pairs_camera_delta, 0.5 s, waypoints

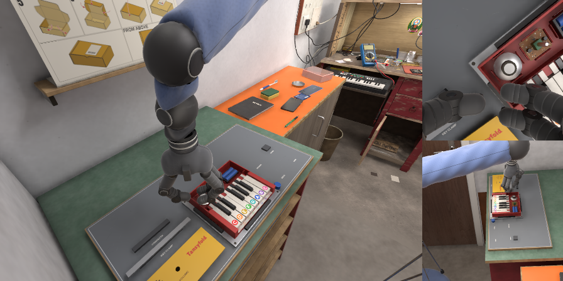R -43 148 543, 7 79 61, 99 -11 3, 15, tips 0 -19 158, 15 18 160, -15 18 160. Camera 524, -4 -80 -60

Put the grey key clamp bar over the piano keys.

position x=-52 y=+57 z=-39 rotation rx=+0.5 ry=+35.3 rz=+23.1 grip=-1 thumb thumb_x=+0 thumb_y=-1 thumb_z=+0 index index_x=+0 index_y=-1 index_z=+0 middle middle_x=+0 middle_y=+0 middle_z=+0
